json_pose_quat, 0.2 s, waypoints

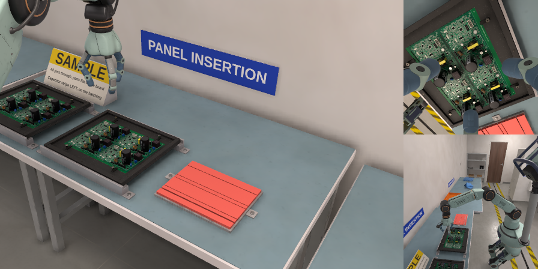R 578 222 184, 1 0 -100, 52 -85 0, 70, tips 0 -43 147, 38 22 147, -37 21 147. Base. Camera -161 -539 682, 72 44 -54, 54 -84 4
{"arm": {"position": [0.578, 0.222, 0.184], "rotation": [0.000, 0.963, 0.270, 0.002], "gripper": 0.070, "thumb": [0.000, -0.043, 0.147], "index": [0.038, 0.022, 0.147], "middle": [-0.037, 0.021, 0.147]}, "base": [0.000, 0.000, 0.000]}

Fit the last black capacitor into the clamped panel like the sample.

{"done": true}
